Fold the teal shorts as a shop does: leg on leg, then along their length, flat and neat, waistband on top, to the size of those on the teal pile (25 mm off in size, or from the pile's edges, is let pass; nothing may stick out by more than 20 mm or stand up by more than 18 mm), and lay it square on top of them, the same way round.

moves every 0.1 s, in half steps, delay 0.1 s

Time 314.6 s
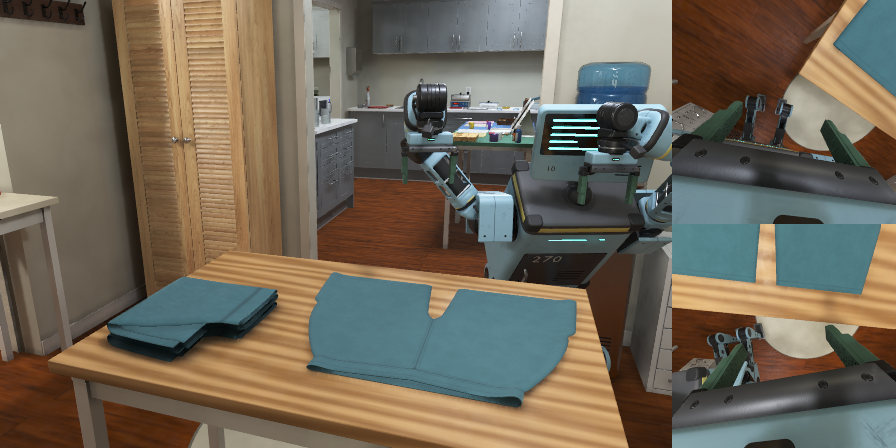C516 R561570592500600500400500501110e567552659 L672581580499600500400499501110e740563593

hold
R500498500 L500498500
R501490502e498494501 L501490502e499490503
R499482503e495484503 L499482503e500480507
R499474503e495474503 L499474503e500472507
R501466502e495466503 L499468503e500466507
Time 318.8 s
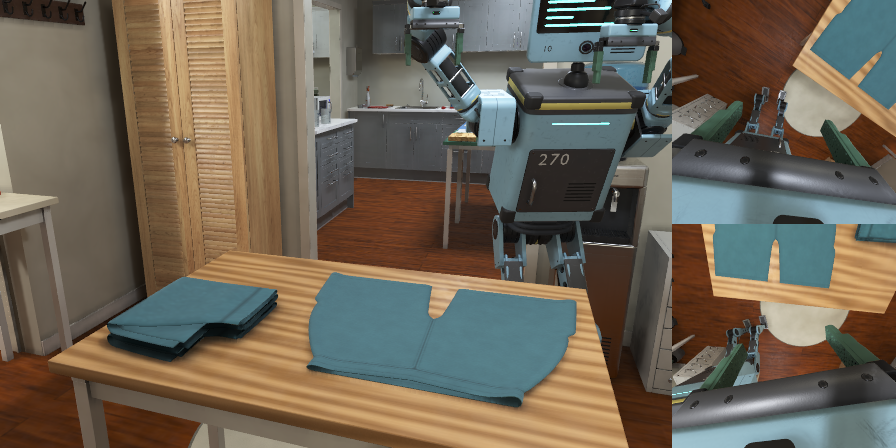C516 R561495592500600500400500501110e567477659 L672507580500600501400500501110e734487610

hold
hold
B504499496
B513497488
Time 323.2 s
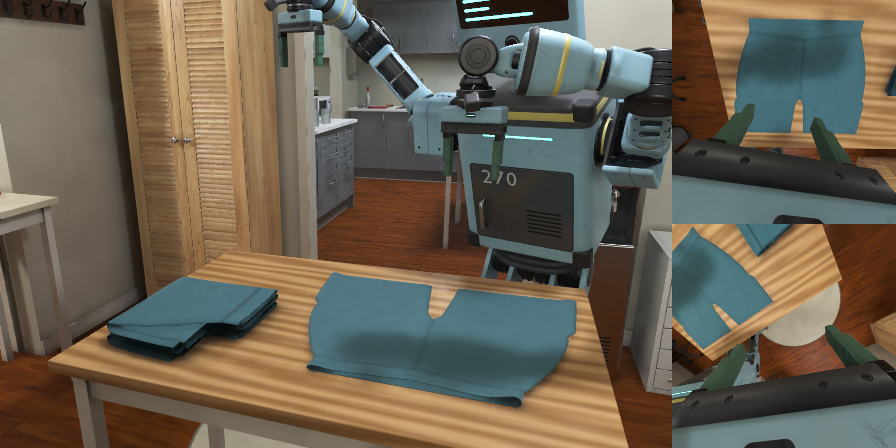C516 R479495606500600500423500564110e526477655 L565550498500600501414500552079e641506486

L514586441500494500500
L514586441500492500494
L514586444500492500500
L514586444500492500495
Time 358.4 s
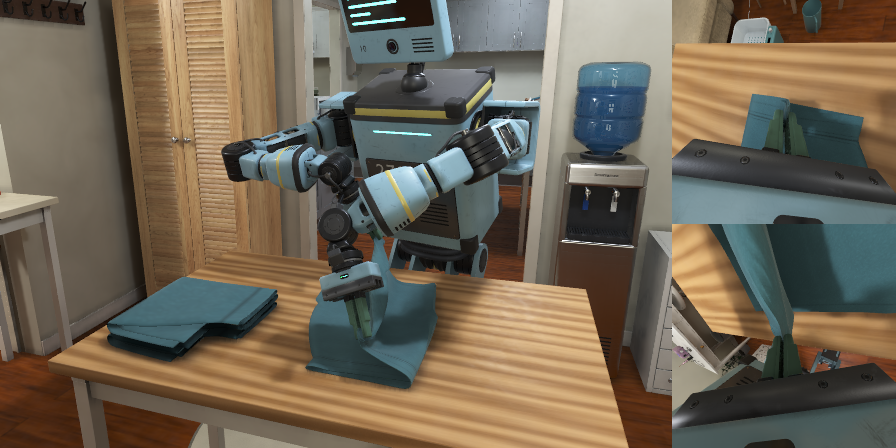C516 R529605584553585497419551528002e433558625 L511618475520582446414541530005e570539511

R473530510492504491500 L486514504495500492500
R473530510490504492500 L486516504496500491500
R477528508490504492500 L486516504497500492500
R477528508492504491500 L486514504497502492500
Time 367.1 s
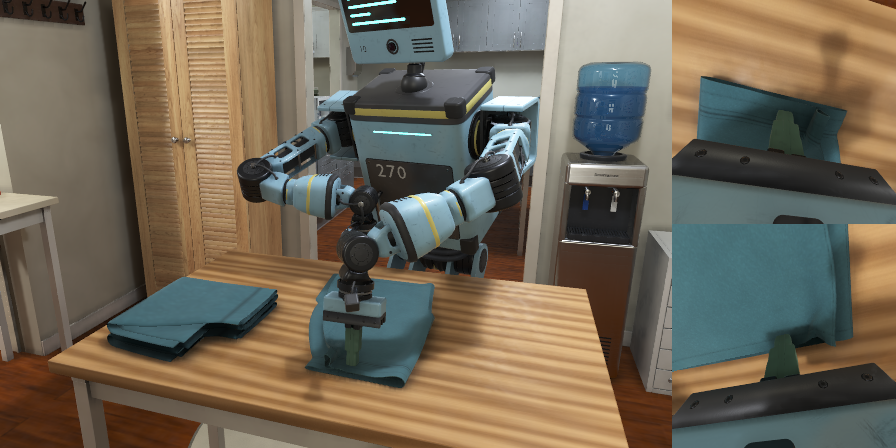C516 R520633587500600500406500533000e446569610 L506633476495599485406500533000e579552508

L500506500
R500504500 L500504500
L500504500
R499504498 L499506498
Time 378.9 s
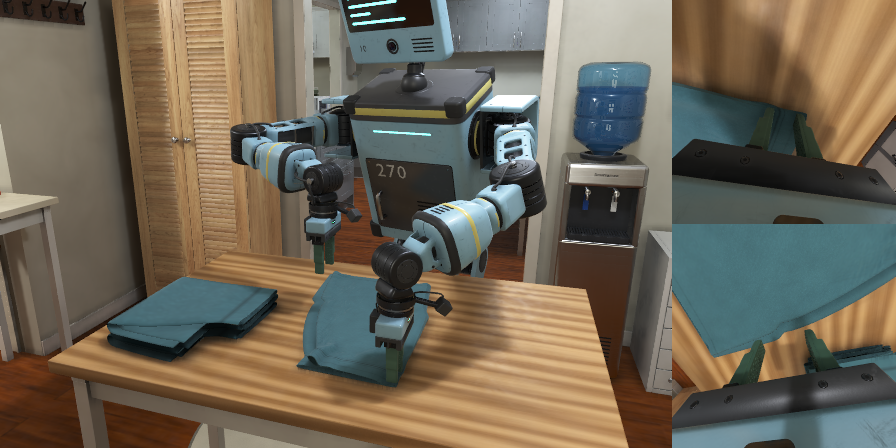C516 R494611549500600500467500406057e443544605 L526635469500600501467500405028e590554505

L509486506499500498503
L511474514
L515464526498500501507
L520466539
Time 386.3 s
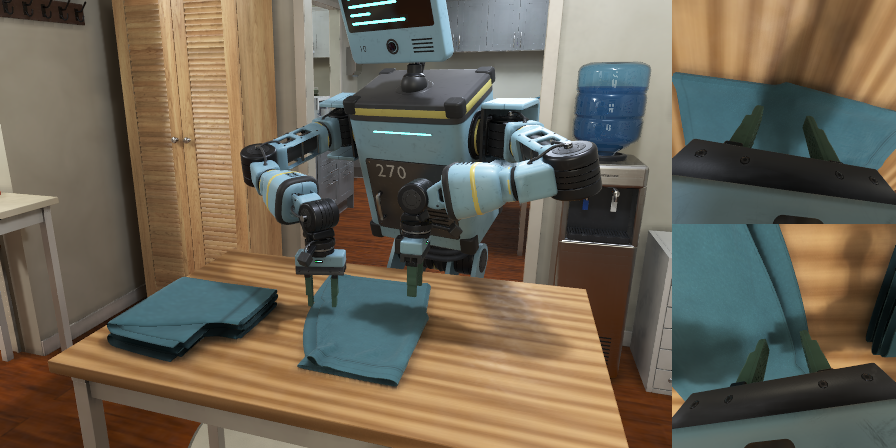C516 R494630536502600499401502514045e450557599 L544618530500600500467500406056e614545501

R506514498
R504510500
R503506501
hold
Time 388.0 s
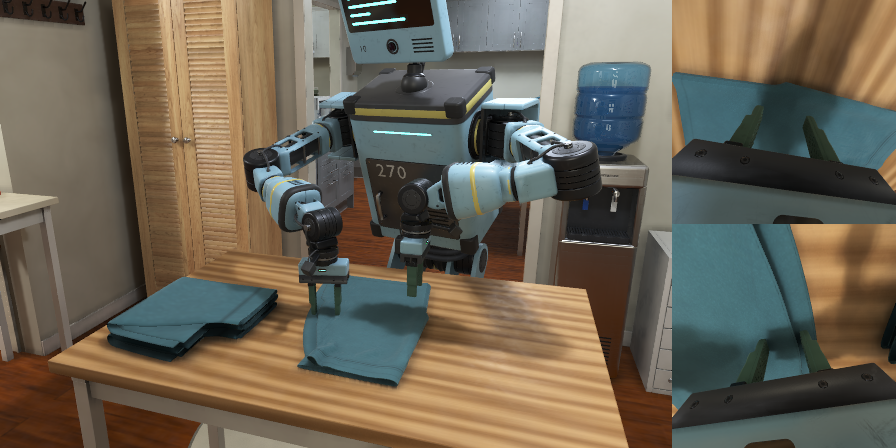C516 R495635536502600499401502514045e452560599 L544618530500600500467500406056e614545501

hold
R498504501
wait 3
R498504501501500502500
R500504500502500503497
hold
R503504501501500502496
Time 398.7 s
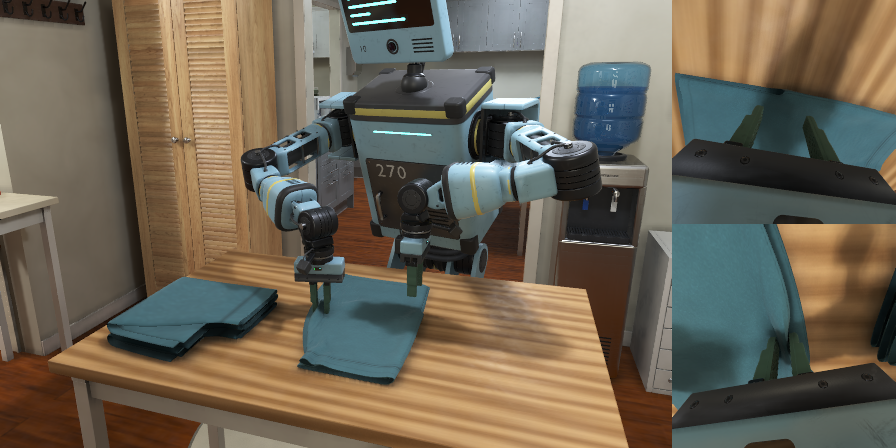C516 R492634537501600500401501514016e450560601 L544618530500600500467500406056e614545501

R489500502500500500510
R488500500
R488500500500500500510
R487500501
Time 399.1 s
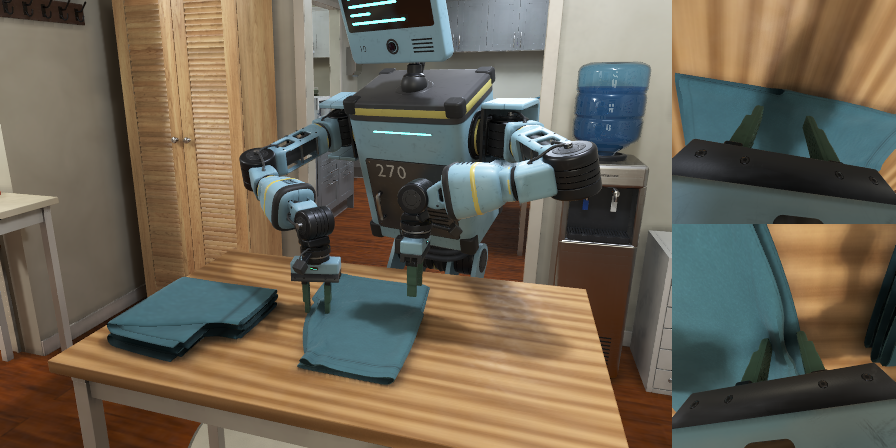C516 R490634538501600500401501514036e449560602 L544618530500600500467500406056e614545501

R489500502
hold
R498500501
R500494500
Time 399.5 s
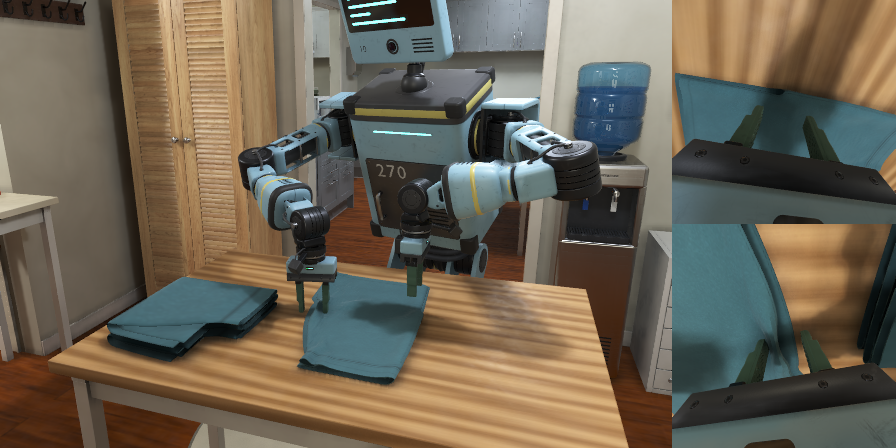C516 R488634538501600500401502514046e448560603 L544618530500600500467500406056e614545501

R500488500
R500484500500498500500
R501484502500492500500
R501482502500484500500e498482497
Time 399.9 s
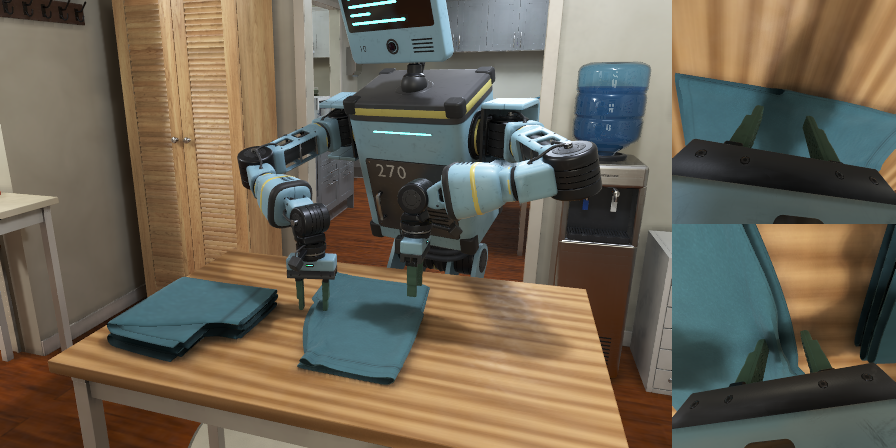C516 R488632538502600500401502513046e448559603 L544618530500600500467500406056e614545501

R502480503500478500500
R505478504500472500500
R505480504500470500503
R505480504500470500500
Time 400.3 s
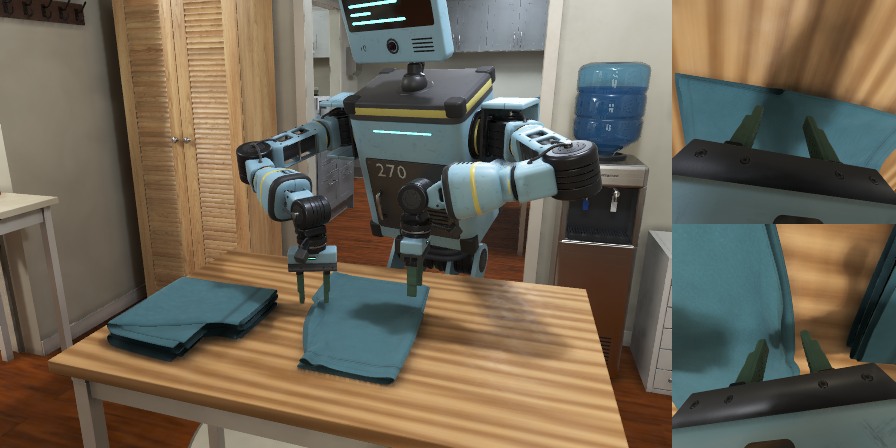C516 R488628539501600500400501497046e447555603 L544618530500600500467500406056e614544501

R506480506500470500500
R506478506500468500500
R506480506500466500500
R509482506500466500500
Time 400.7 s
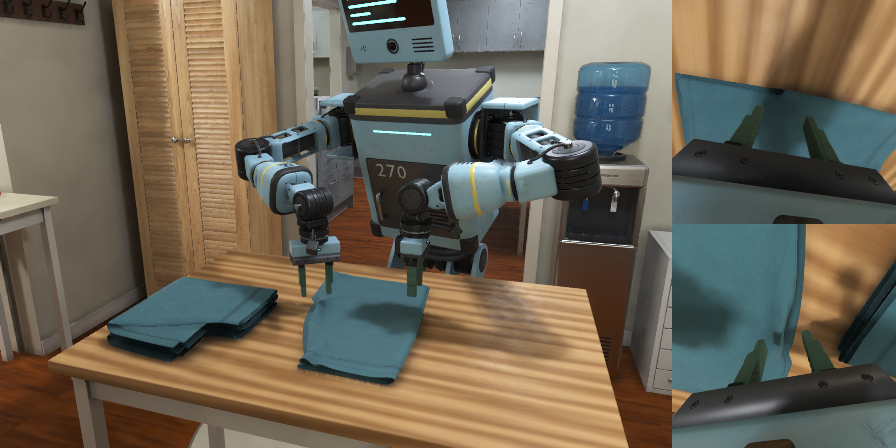C516 R490623540501600500404501474049e446553603 L544618530500600500467500406056e614545501

R510482508501466502503
R510484508501466502500e498482497
R508486509500466500500e497482499
R508486509500466500500
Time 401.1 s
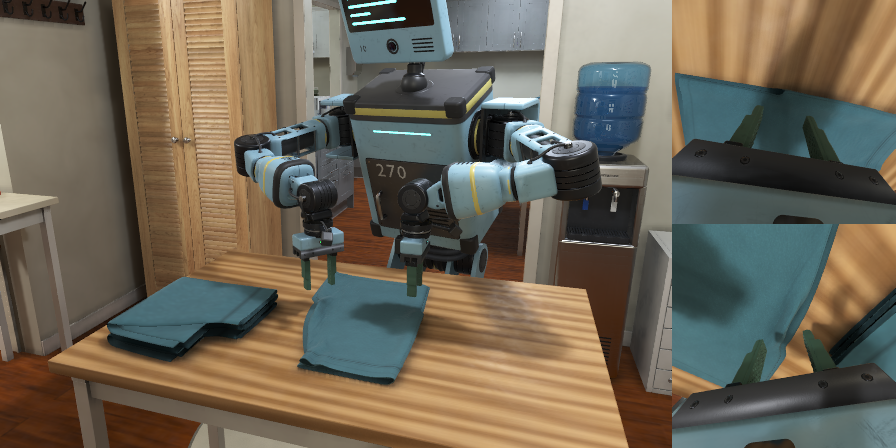C516 R492619541500600500414500449052e446550602 L544618530500600500467500406056e614545501

R507486507500466500500
R508492509500468500500
R507490507500468500500
R507492507500470500503
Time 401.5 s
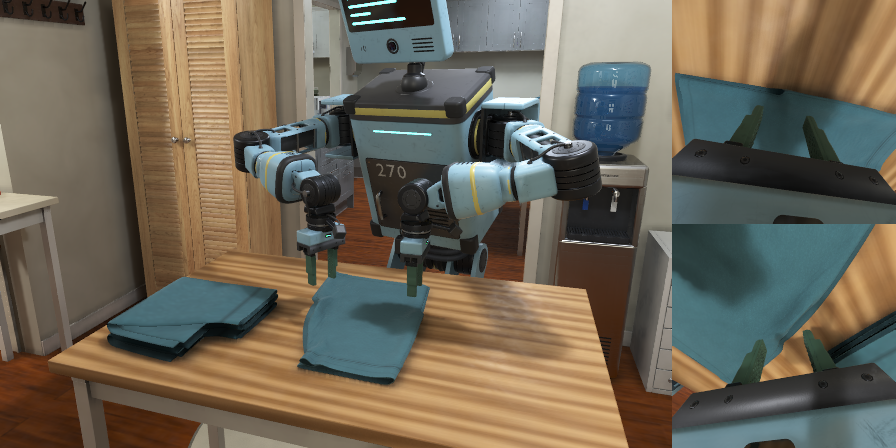C516 R493617543500600500430500429052e445548603 L544618530500600500467500406056e614545501

R507494507500470500500
R504496507500472500500
R503496505500474500500
R503498505500476500500
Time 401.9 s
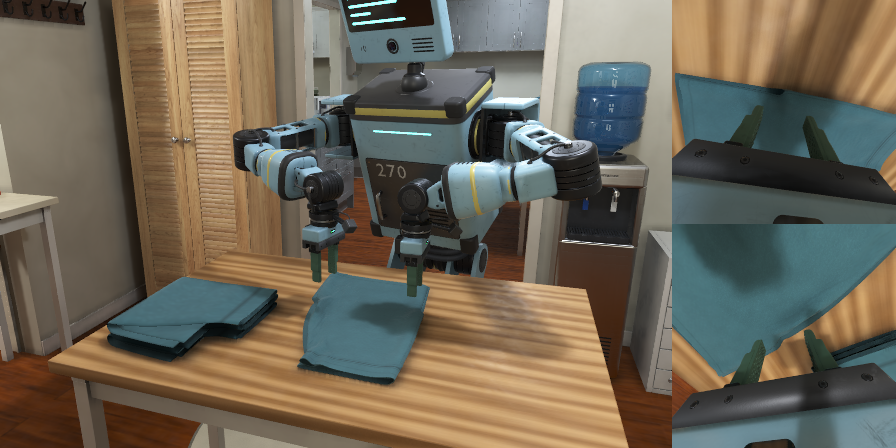C516 R495615545500600500448500415055e445547603 L544618530500600500467500406056e614544501

R502498503500478500500
R502498503500482500500
R502500503500484500500e499492498
R501500502500490500500
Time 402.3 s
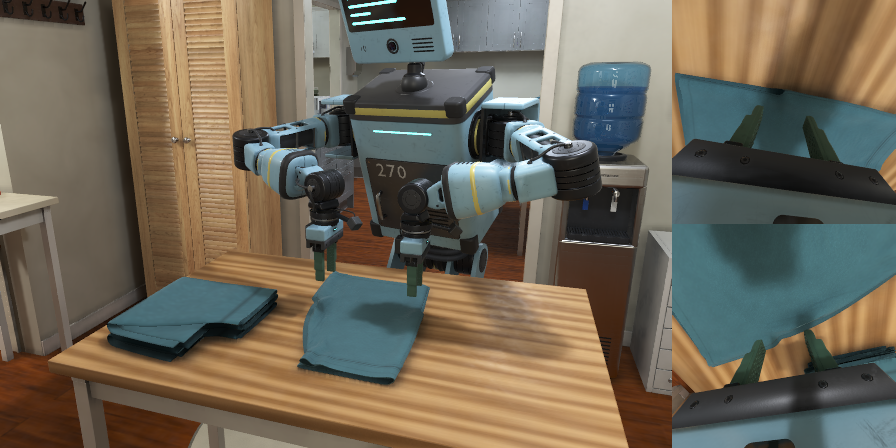C516 R495615546500600500463500407055e445547603 L544618530500600500467500406056e614544501

hold
hold
hold
R500504500 L500502500
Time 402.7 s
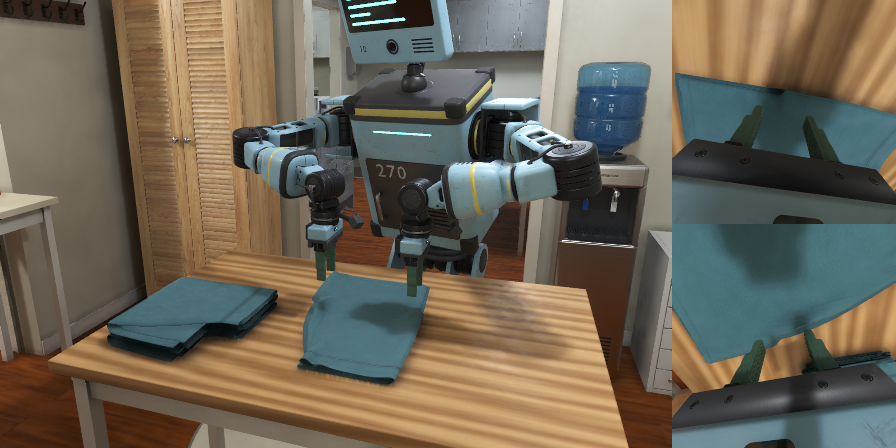C516 R495615546500600500467500406055e445546603 L544618530500600500467500406056e614545501

R500508500 L500506500501500502497
R498518501 L499514498
R497528499 L499522498
R497538499 L496530498
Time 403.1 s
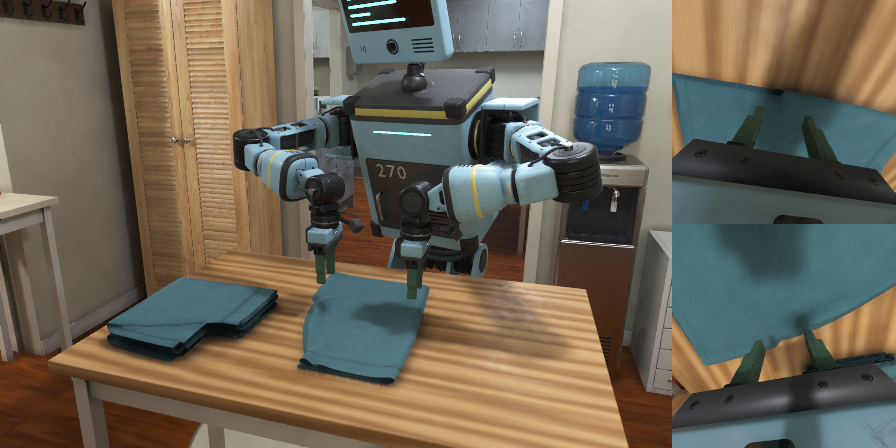C516 R495618546500600500467500406055e445547603 L544620530499600500467500406053e614546501

R498546501499500498497 L496536498
R498548501 L499538498
R497544499 L498536497
R500536500 L499532498
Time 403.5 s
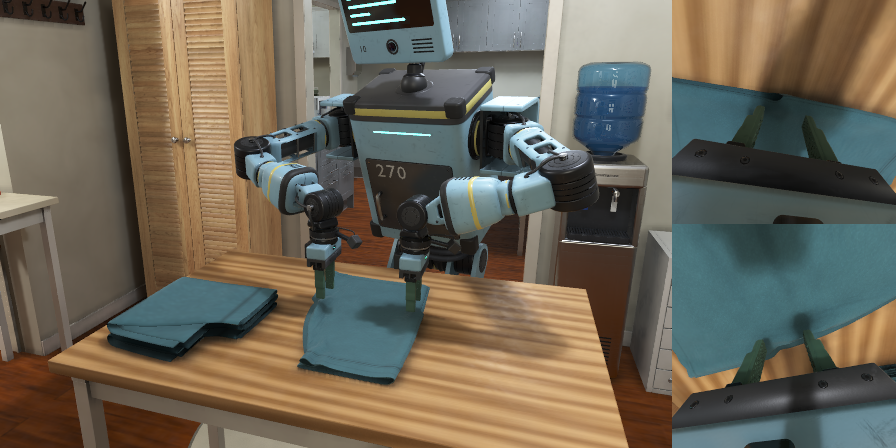C516 R495627546500600500467500406052e445552603 L543628529499600500467500406053e613550501

R500526500 L499524498
R500514500 L500514500
hold
L500500500498500501497
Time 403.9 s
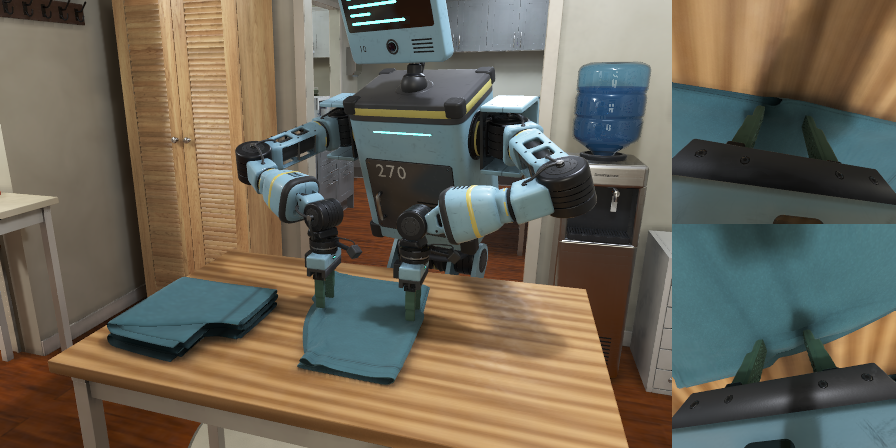C516 R495632546500600500467500406052e446556603 L543632529499600501467500406053e612553502

L500498500498500501508
hold
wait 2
R500502500 L500502500
R500504500 L500504500
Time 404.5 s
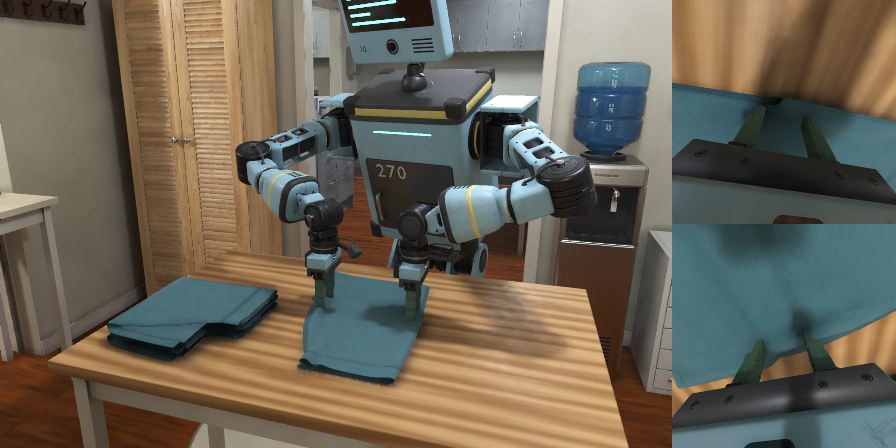C516 R495632546500600500467500406052e446556603 L543632529499600500467499406051e612553502

R500506500 L498506501
R500508500 L498506501
R500508500 L500508500
R500506500 L500508500
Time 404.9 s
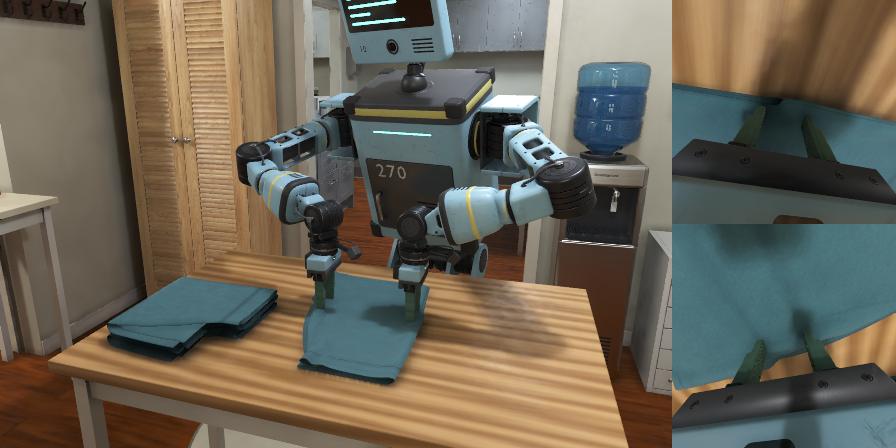C516 R495633546500600500467500406052e446557603 L543633529499600500467499406051e612553502

R500506500 L500506500
R500506500 L500506500
R500506500 L500508500
R500508500 L502508499
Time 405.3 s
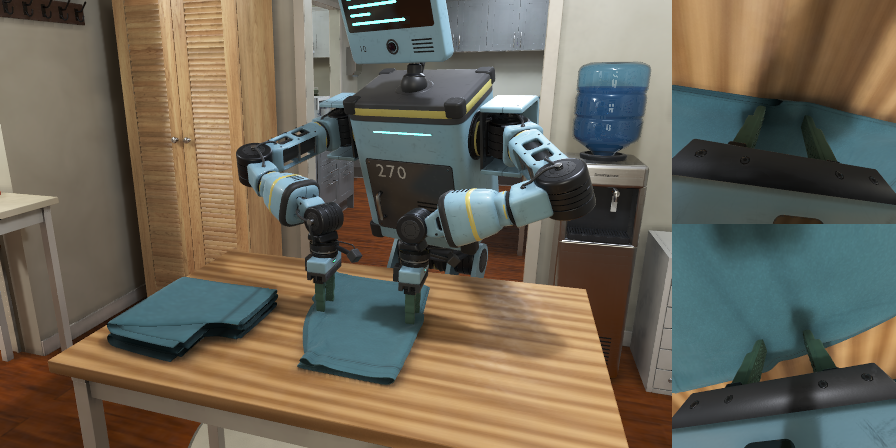C516 R495634546500600500467500406052e447557603 L543634529499600500467499406051e612554502

hold
R500506500
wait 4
R500506500500500500495 L500506500502500499496
hold
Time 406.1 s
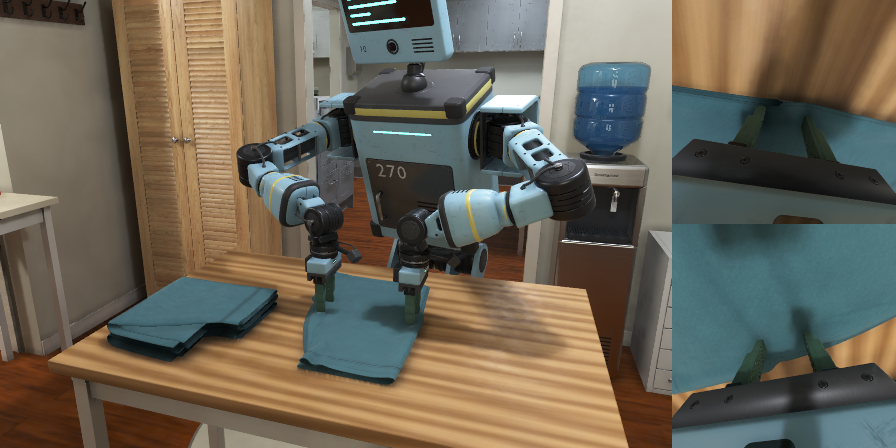C516 R495635546500600500467500406052e447558603 L543635529499600499467499406051e612554502

R500506500502500499497 L502506499501500497497
hold
R498506501500500500497 L503506501500500500496
hold
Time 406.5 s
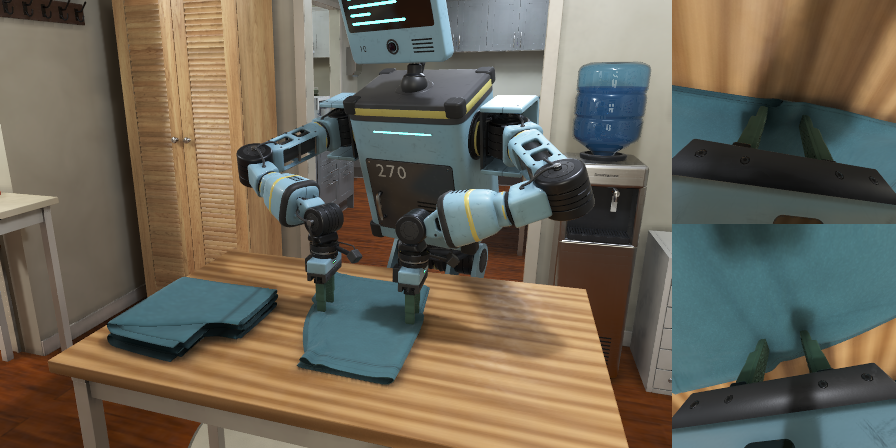C516 R495635546501600500467500406045e447558603 L543635529500600500467499406045e611554502

R498506501500500500497
hold
R498508501501500502497 L501506502502498499495
hold
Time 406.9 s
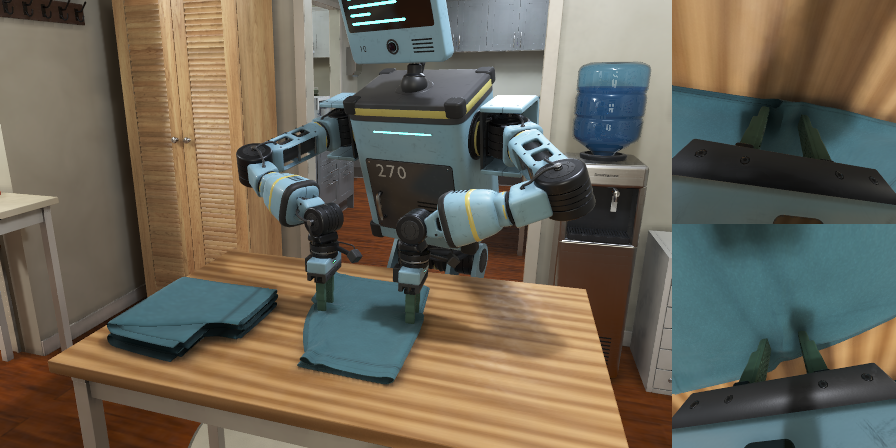C516 R495635546501600499467500406040e447558604 L543635529499600499467499406042e612554502

R500506500500500500497 L502508499502500499497
hold
R497506499502500499497 L503506501502500499497
hold
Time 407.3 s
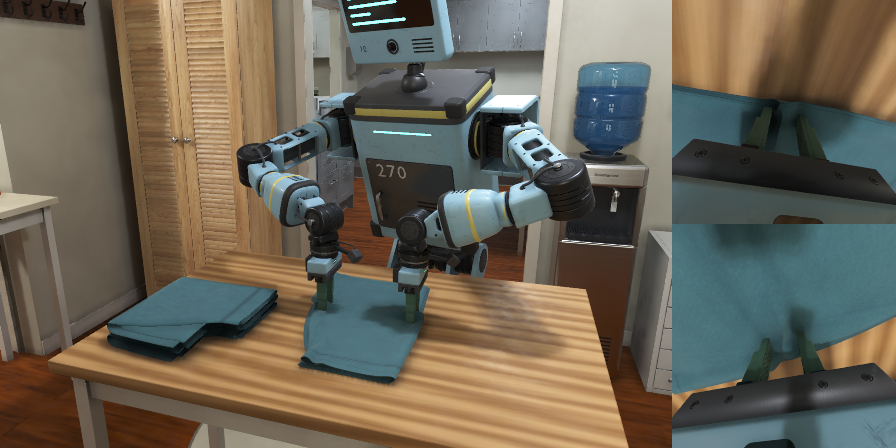C516 R495635546500600499467499406035e447558603 L543635529499600500467499405034e612554502

R500508500500502500497 L503506501500500500497
R498506501
R498506501500500500496 L501506502502500499497
hold
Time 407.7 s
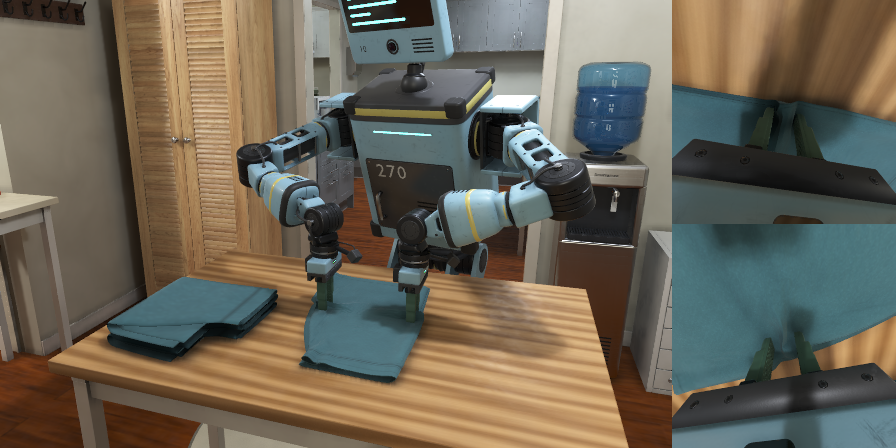C516 R495635546500600499467500406029e447558604 L543635529499600499467499406029e612554502

L502508499502500499497
hold
R500508500501500502495 L503506501500500500497
hold
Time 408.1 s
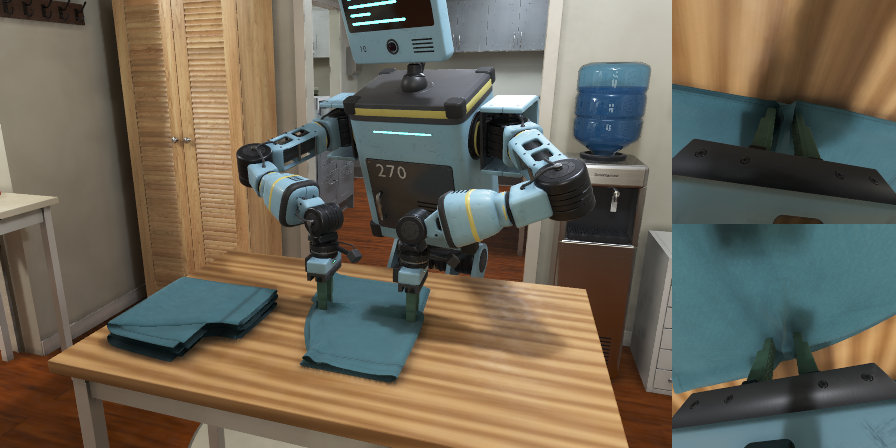C516 R495635546500600499467500406026e447558604 L543635529499600500467500406024e612554502

R498508501500500500497 L503508501502498499497
R498506501
R498506501502500499496 L503506501501500497496
hold
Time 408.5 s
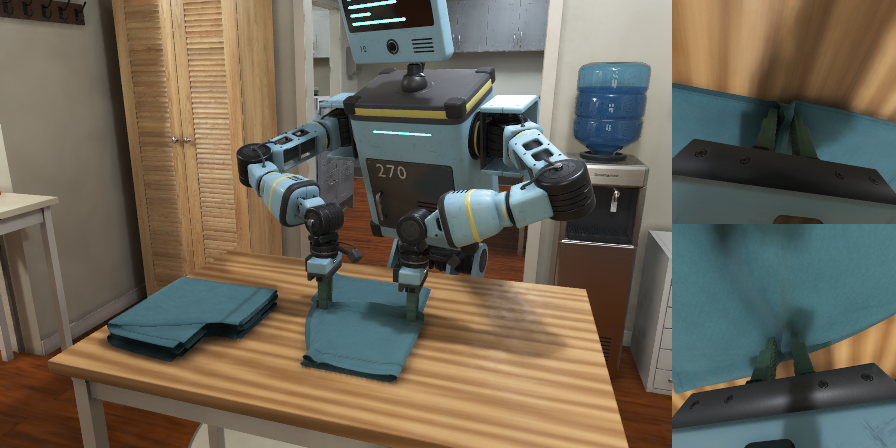C516 R495635546500600499467499406020e447558603 L543635529499600500468499405019e612554502

R500508500500500500497 L502508499
hold
R499506503500500500496 L503506501500500500494
hold
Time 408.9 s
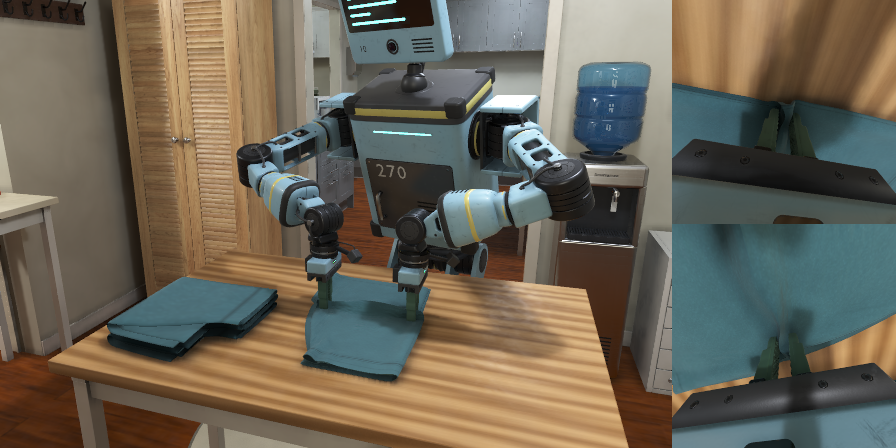C516 R495635546500600499467499406015e447558603 L543634529500600500467500405016e611554502

R498508501
hold
R499506503503500501496 L502508499502500499495
hold
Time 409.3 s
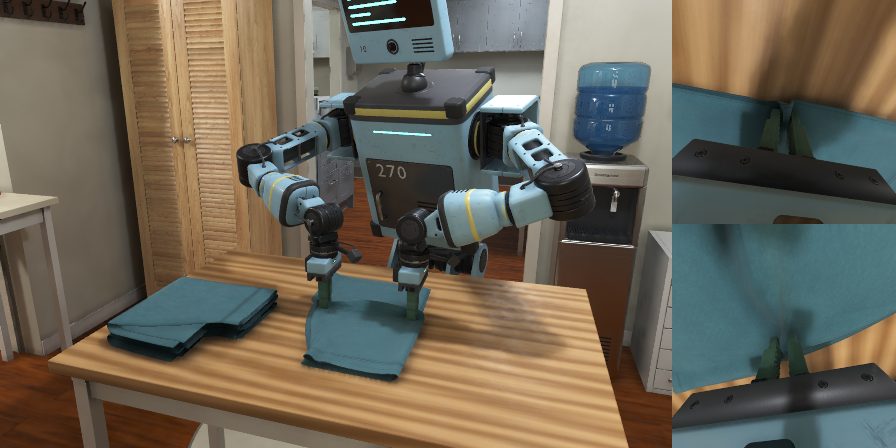C516 R495635546500600499467499406007e447558604 L543634529499600500467499406008e612554502

R499508503 L503506501
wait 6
L503508501
hold
hold
L503506501
hold
R499506503
hold
hold
R498508501 L503508501
hold
hold
L503506501
hold
hold
R499506503 L503508501
hold
hold
R499508503 L503506501
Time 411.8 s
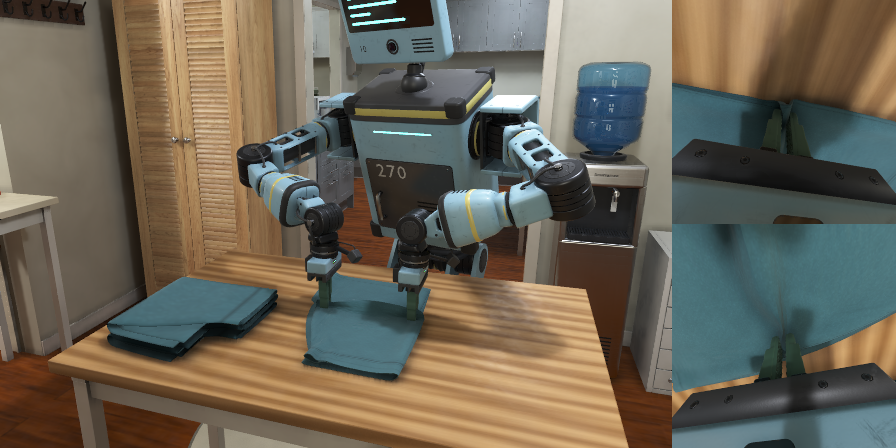C516 R495635546500600500467500405007e447558603 L543634529499600500467500406009e612554502

hold
hold
hold
L503508501
hold
hold
L503506501
hold
hold
hold
L503508501
hold
hold
L503506501
hold
hold
hold
L503508501
R499506503
hold
R498508501 L503506501
hold
hold
hold
L503508501
hold
R499506503
hold
R498508501 L503506501
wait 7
R499508503500502500508
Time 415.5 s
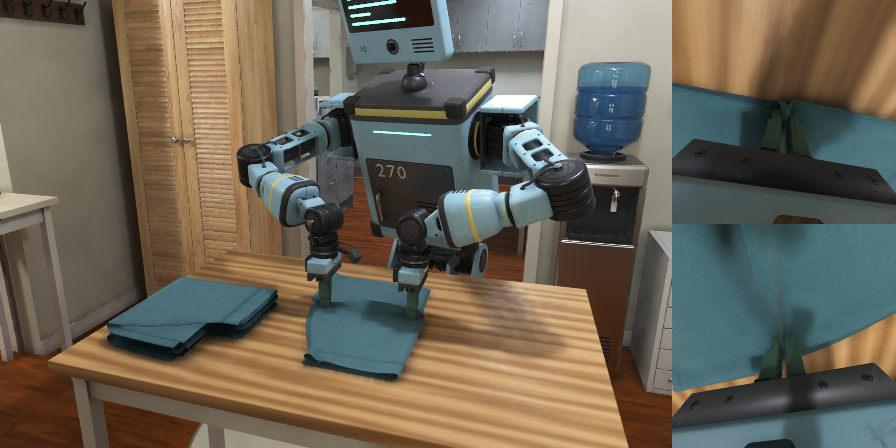C516 R495635546500600500467500405007e447558603 L543634529499600500467500406009e612554502

R499506503
hold
hold
R498508501500500500508
R498506501
